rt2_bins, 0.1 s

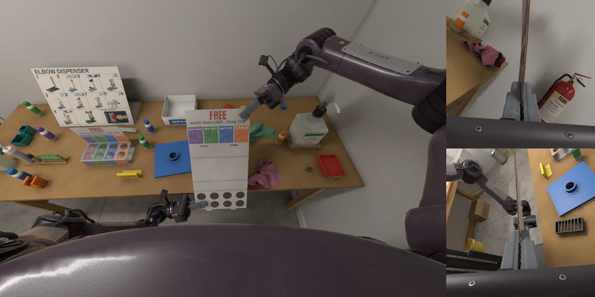R 503 -65 335, -40 76 -51, 80 3 -59, 1. L 292 76 42, 16 -97 20, -85 -3 52, 2. Base. Head 0 57. Camera 125 0 721, 54 0 -84, 0 -100 0

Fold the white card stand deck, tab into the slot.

0 128 128 128 128 128 128 255 126 128 130 128 137 128 255 128 128 128 128 128
